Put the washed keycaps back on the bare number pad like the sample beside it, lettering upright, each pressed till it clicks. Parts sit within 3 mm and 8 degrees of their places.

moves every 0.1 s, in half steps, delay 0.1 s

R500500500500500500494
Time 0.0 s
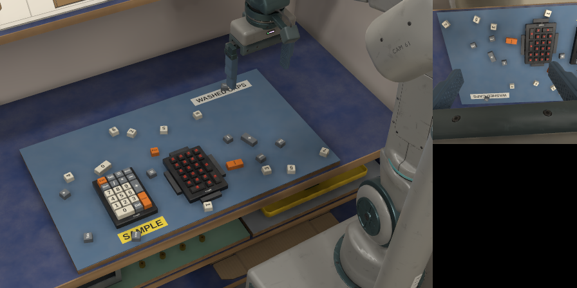C547 R524710487501600499415500448110e576624421

R494506500
R484518500501502502483
R466540503501506502500
R446564504500508500481
R431584505500510500500
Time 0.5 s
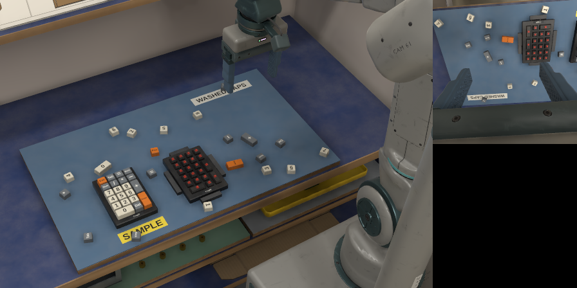C547 R519716488500600500413500450072e574625424

R424592506500510500481
R424592506500510500500
R421592509501510502481
R421592511501512502500
R421592511501512502500
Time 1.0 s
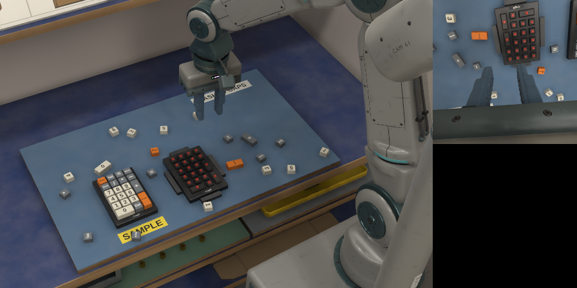C547 R500740489501600500409500459030e560630445

R420592517501512502500
R420590520501510502500
R422584529500510503500
R427578535498510501500
R443558535500508500500
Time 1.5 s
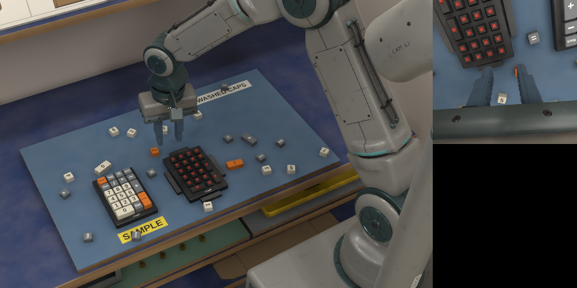C547 R479764494500600500405500468030e540645462

R463534531501506502500
R481512521
R495504512
hold
hold
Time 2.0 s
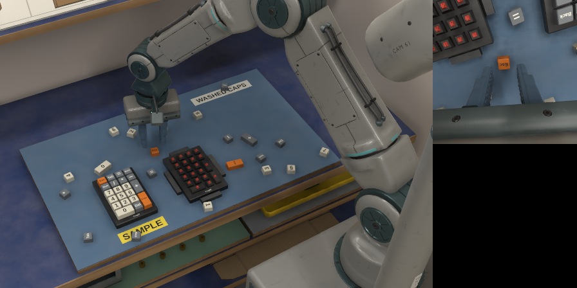C547 R472771500500600500404500471030e531655468

hold
hold
R503516497
R505530496502500499500
R503534497
R500526497
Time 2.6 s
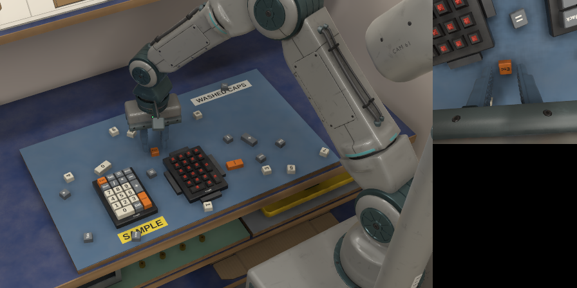C547 R473775500500600500404500472030e530656468

R500514497
hold
R500500500
hold
R500500500500500500470
hold
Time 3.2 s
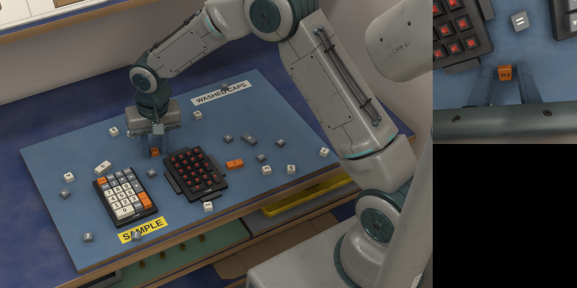C547 R473777499500600500404500471030e529657469

hold
hold
R500496500
R500482500
R503466497500498500500
R521458482500488500500
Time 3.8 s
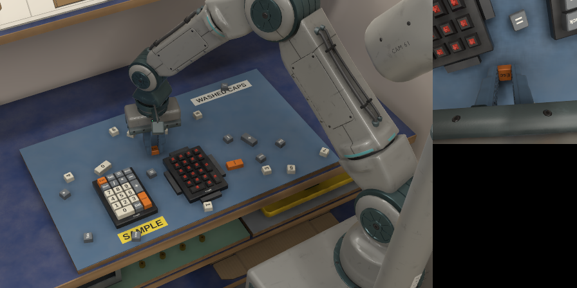C547 R472775499500600501404500471016e529657468

R541462465500476500500
R552476459500472500500
R549492462499472498500
R529500476499482498500
R511500491
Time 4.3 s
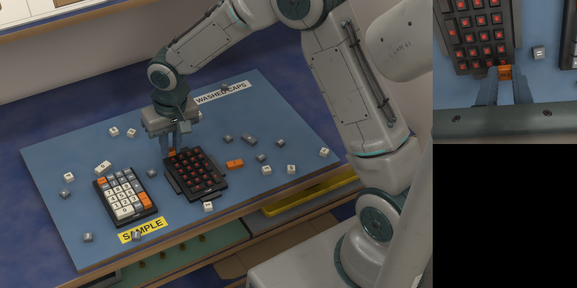C547 R483768491500600500412500452016e538647463

hold
hold
hold
R500510500
R500518500
R500520500
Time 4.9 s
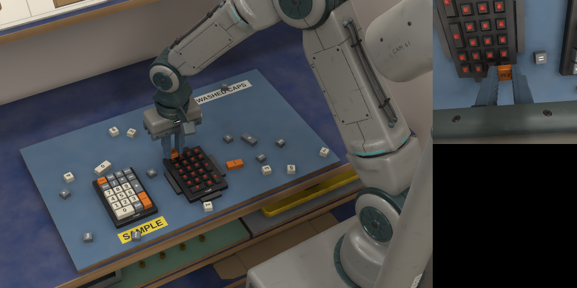C547 R483769490500600500413500451016e538647463

R500514500
R500508500
R500504500500500500510
R500500500500500500506
hold
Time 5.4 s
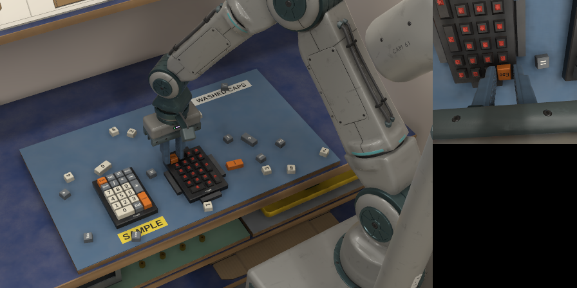C547 R483772490500600500413500451026e537648464

R500492500
R500482500
R500484500
R501492502500500500478
hold
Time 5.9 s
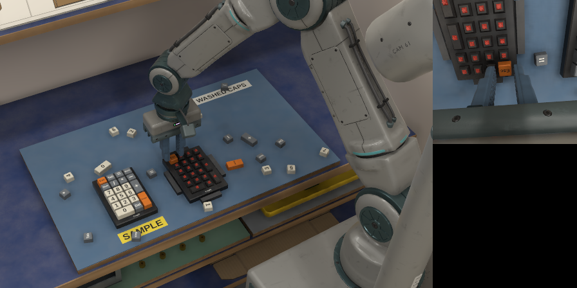C547 R483770490500600500413500451022e538647463

hold
hold
R500502500
R500510500
R500518500
R500526500
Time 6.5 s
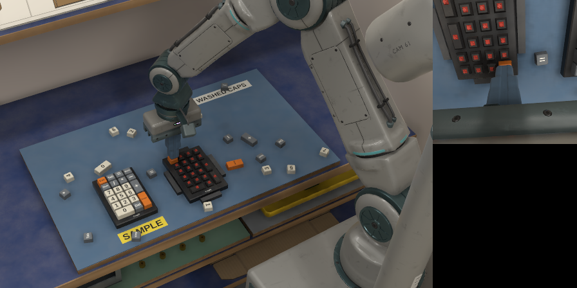C547 R483770490500600500413500451000e538647463

R500528500
R500530500
hold
hold
R500506500
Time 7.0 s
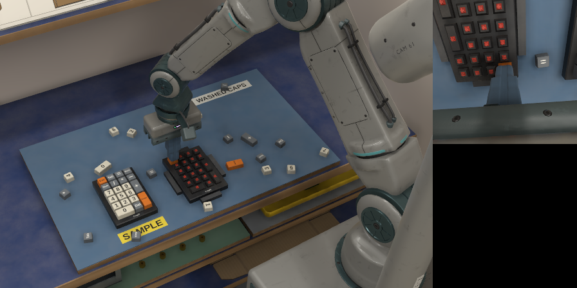C547 R483772490500600501413500451000e537648464

R499484498
R491474489
R482474476501504502528
R463490453500510500500
R445498431498514501500e471502475
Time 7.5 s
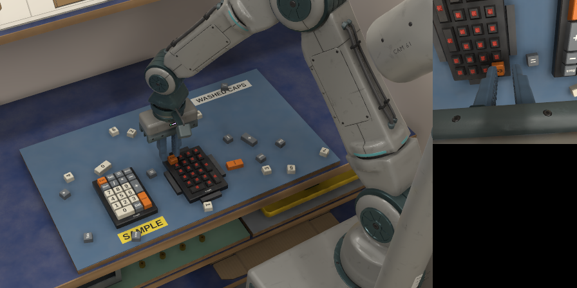C547 R480768487500600500412500453028e537646461

R433500417498514501500
R432498413500516500500
R430500410500516500500
R430500410500516500500
R428500411500516500500
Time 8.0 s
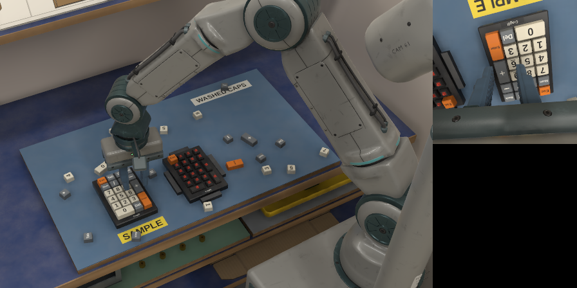C547 R463768465500600500406500466028e527648452

R431500412500516500500
R434506415498516501500
R439510424498516501500
R454516442498512501500
R472516463501506502500
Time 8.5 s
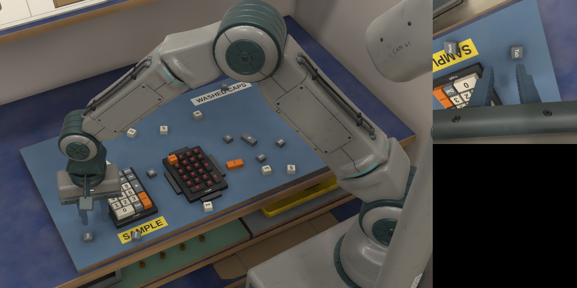C547 R446769443500600500402500480028e515654440

R488508486
R497502497
hold
hold
R501516502
R501530502
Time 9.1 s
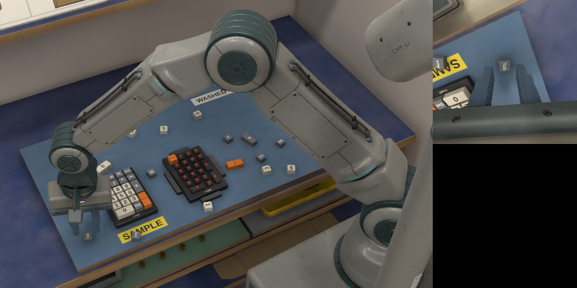C547 R444771440500600500402500482028e512656437

R501534502499500498500
R500524500
R500514500
R500504500501500502472
R500500500
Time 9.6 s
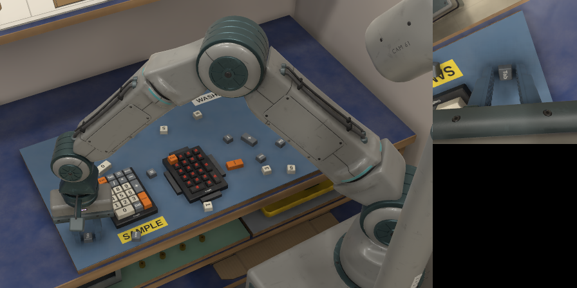C547 R444777440501600500402501482028e509659438

hold
hold
R498498501
R500482500
R503466503500502500500
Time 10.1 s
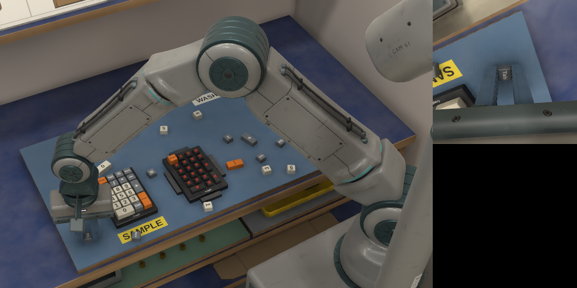C547 R443777440500600500402500482016e509659438

R510456512500508500500
R522460526499516498500e530474514
R541468549497534500500
R560478572498550501500
R572490586500558500500
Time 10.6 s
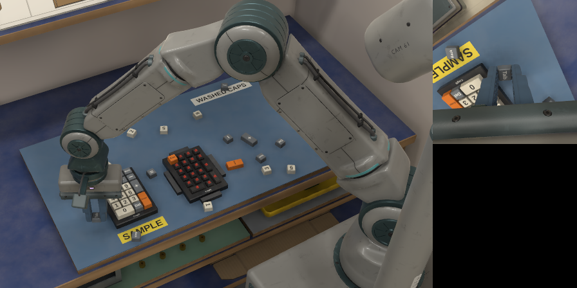C547 R450767448500600500400500500016e516653440

R576498590502562499500
R578500594499564498500
R578498594500564500500
R578500594500562500500
R577500592500562500500
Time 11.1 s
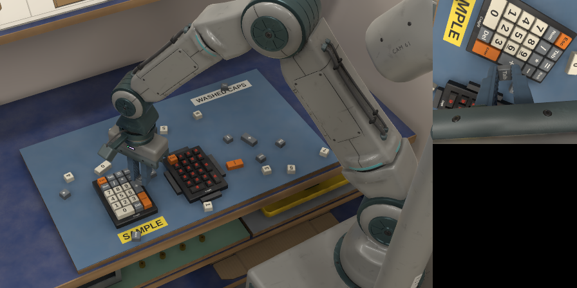C547 R470767472500600500416500554016e526646445

R574502589500560500500
R568502581500556500500
R550508560502540499500
R532512536502524499500
R516510516500512500500
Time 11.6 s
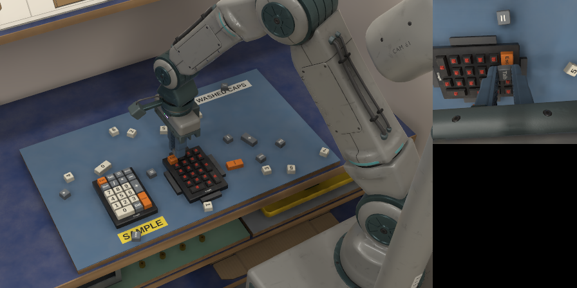C547 R486768492500600500449500586016e532644451

R505504506500504500500
hold
hold
R497508500
R496516498500498500500
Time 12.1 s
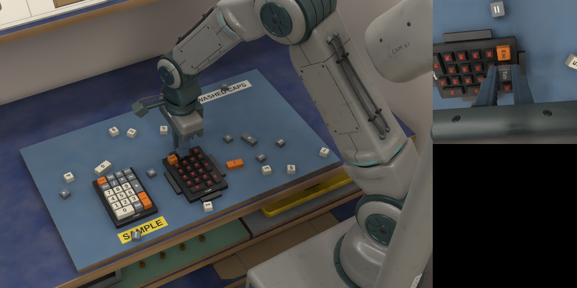C547 R487769493500600500451500587016e532645452

R496518498
R499514498
hold
R500504500500500500510
R500502500500500500506
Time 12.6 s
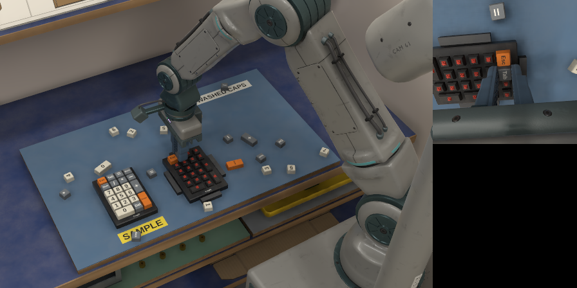C547 R487772493500600500451500587017e530647453

R500500500
R500490500
R500482500
R501484502
R503492500500500500478
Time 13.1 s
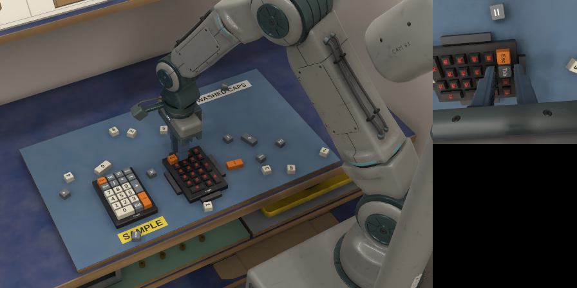C547 R487770493500600500451500587022e531646453

hold
hold
hold
R500502500
R500510500
R500518500
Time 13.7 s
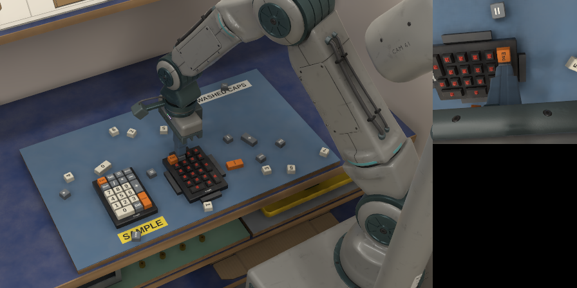C547 R487770493500600500451500587000e531646452

R500526500
R500528500
R500530500
hold
hold
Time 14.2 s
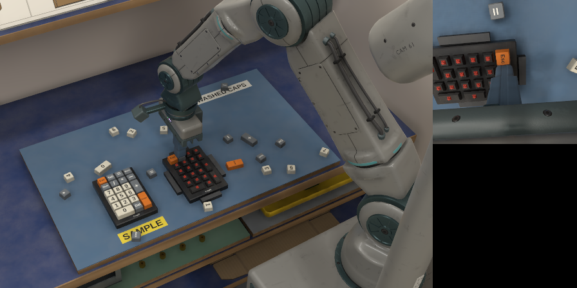C547 R487772493499600501451499587000e530647453

hold
R502504499
R498484494e512492498
R471480480499496498500
R445486465500492500528
R427506457500488500500
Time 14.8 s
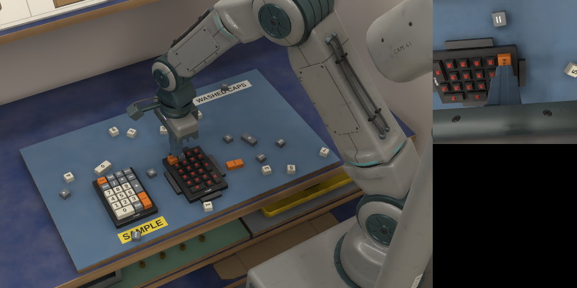C547 R483769490500600500449500586000e531646452

R431512458500490500500
R458508472
R484502490
hold
R501500502
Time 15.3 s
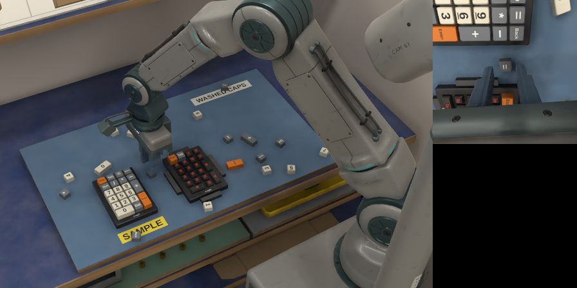C547 R472771483501600500445500583028e524649449

hold
hold
hold
R501516502
R501530502
R498532501
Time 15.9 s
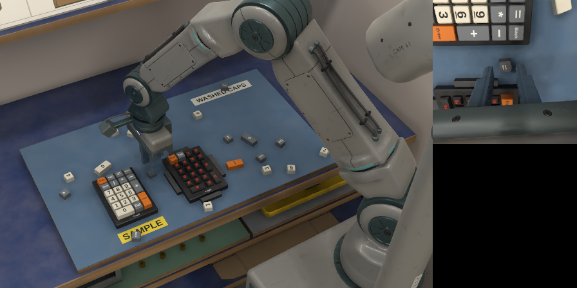C547 R472773483500600500445500583028e523650449

R500524500
R500514500
R500506500500498500472
hold
hold
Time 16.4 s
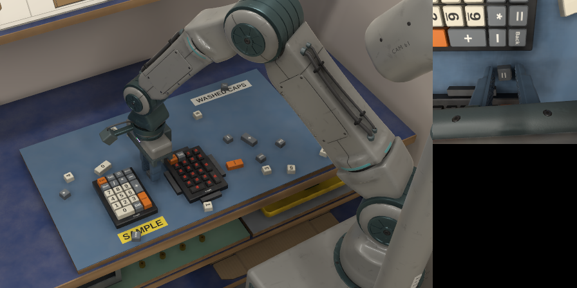C547 R472777483500600500444500583017e521653451

hold
R500496500
R500482500
R500466500500498500500
R504458502500488500500
R508460504500470500500
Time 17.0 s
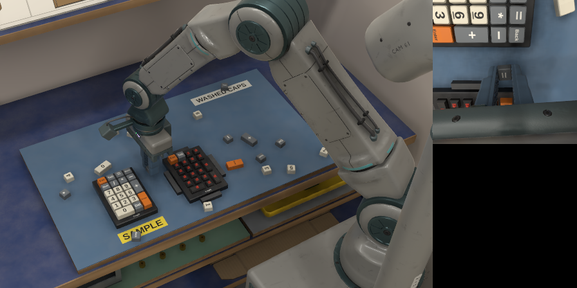C547 R472773483500600500443500582016e522651450

R515468508500440500500
R520480512500414500500
R524490514500398500500
R526498515500390500500
R526500515500386500500
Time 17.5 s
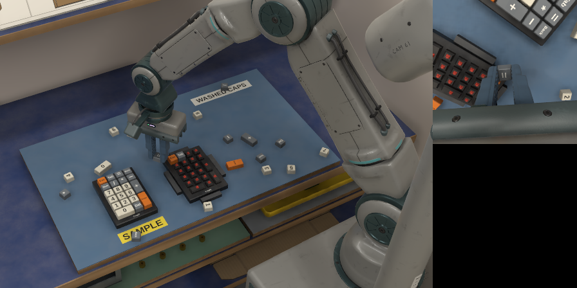C547 R476767486500600500404500527016e530646453

R526500515502386499500e539500543
R526500515502386499500e539500543
R527500517500386500500
R526500515499386498500
R526500515502386499500
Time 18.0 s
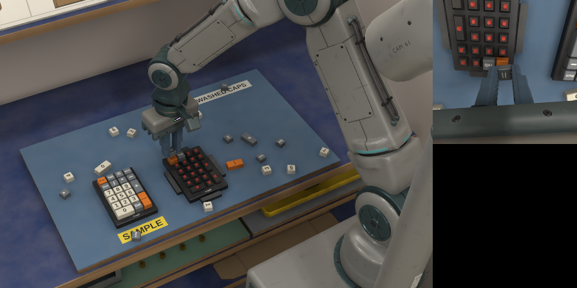C547 R483767490500600500428500431016e540646464

R526500515502386499500
R526502515500386500500
R526502515500390500500
R523504512500400500500
R516508510502426499500
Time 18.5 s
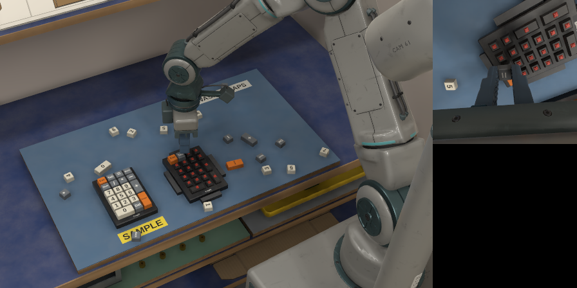C547 R490767494500600500520500402016e550648473

R509512505500454500500
R504510502500478500500
hold
hold
hold
R500508500500500500500
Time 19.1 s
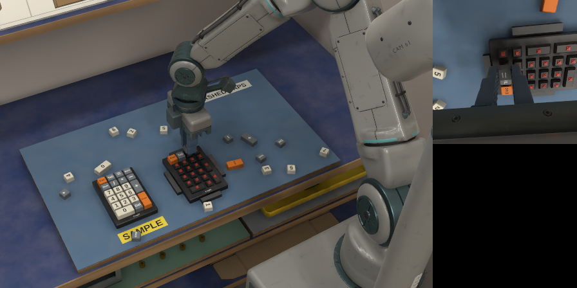C547 R491769495500600500549500413016e553650477

R500516503
R500518503
R500514500
hold
R500502500500498500510
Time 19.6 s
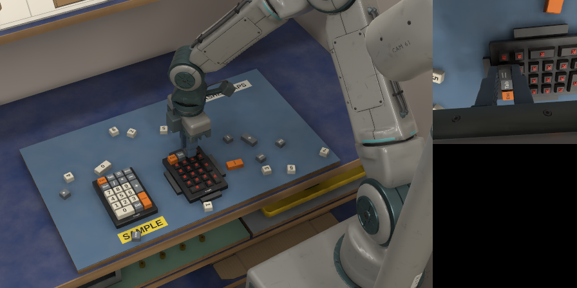C547 R491772495500600500548500413016e552651478

R500500500500498500506
R500500500500500500500
hold
R500498500
R500490500
R500482500
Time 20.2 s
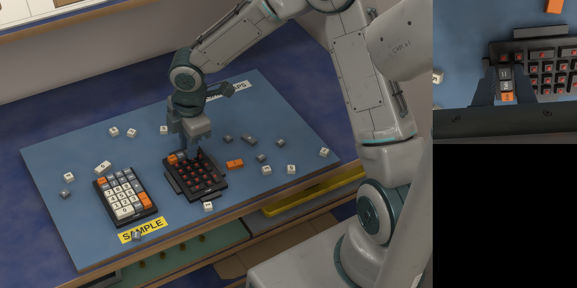C547 R491772495500600500549500413022e552651478

R500486500
R500494500500500500478
hold
hold
hold
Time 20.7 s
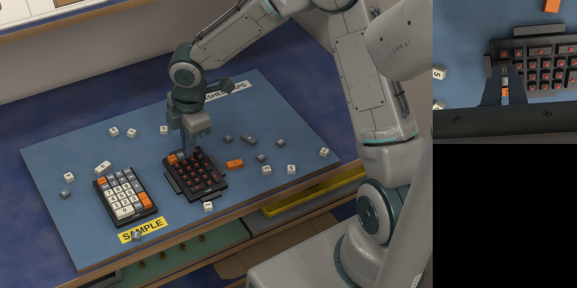C547 R491769495500600500549500413000e553650477

hold
R500508500
R500518500
R500528500e493516514
R500528500e493518514
R502530499
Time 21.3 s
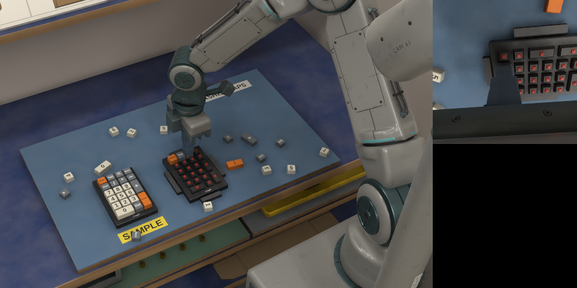C547 R491771495500600500549500413000e552651478

hold
hold
R502506499
R500484497499502498500
R495476488499512498500
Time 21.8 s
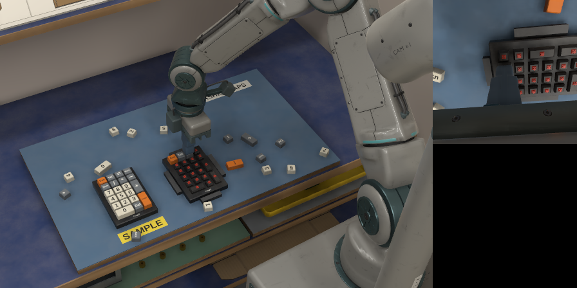C547 R491771495500600500549500413000e553651478

R490476472500528500528
R476488450498556501500
R465496427498582501500
R460498411500598500500
R457500405500606500500
